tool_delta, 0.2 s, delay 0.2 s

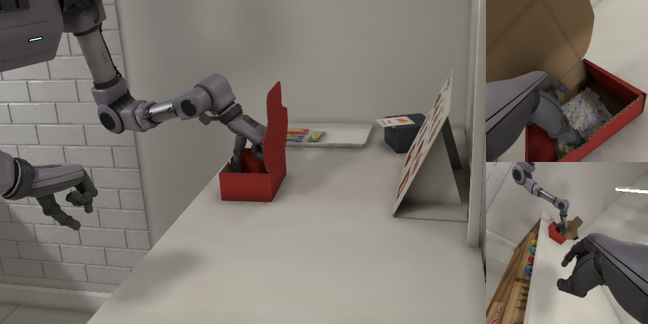R -313 428 986, 32 92 23, 52 -37 77, 13, tips 15 27 124, 22 66 125, 5 44 74, -11 40 66, -27 38 59. L -11 544 1456, 0 100 0, -93 0 37, 64, tips 15 8 124, 25 -99 126, 5 -44 63, -12 -42 56, -28 -39 52. Base. Camera 588, -3 34 94, 100 8 0

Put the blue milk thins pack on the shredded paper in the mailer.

R500500500500500500501t500500500i500500500m500500500r500500500l500500500 L493506454500500492490t500492500i499507499m500501511r500502510l501502508 B500500500
